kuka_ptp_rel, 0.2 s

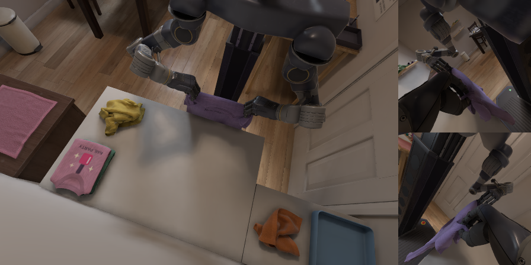R joints 81 51 -78 129 115 -100 -57, 213 -133 971, -11 25 -96, -37 89 27, 1, tips 17 41 123, 21 58 125, 4 57 124, -12 53 122, -27 55 109. L joints 89 40 -75 135 110 -106 -50, 195 133 972, -7 -26 -96, 25 93 -27, 2, tips 16 -40 122, 21 -57 124, 4 -57 124, -12 -54 122, -28 -56 109. Torso joints 547. Base. Camera 657 34 1615, -41 -9 -91, -37 92 7

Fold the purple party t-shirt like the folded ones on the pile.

R: PTP_REL {A1 0.87, A2 -2.15, A3 -3.67, A4 -2.51, A5 -6.71, A6 1.49, A7 -2.34}
R: GRIP(0.0)
L: PTP_REL {A1 2.86, A2 2.19, A3 -8.05, A4 -2.65, A5 -6.17, A6 5.88, A7 -4.28}
L: GRIP(0.2)
SET_torso({t1 -0.8})
